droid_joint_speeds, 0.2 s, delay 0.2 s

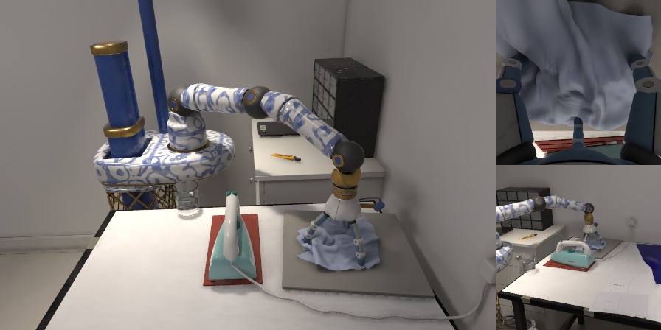R joints 35 78 -35 36 36 72 71, 521 -460 23, 0 0 -100, -60 -80 0, 142, tips 0 -85 144, 74 43 145, -75 43 144. Torso joints 489. Camera 286 -1172 618, 0 90 -45, 100 -1 -4

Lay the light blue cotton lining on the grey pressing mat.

[0.01, 0.03, 0.00, -0.04, 0.00, 0.00, 0.01, 0.00, 0.000, -0.038, -0.014, 0.065, 0.038, -0.022, -0.053, 0.030, -0.018, -0.001]
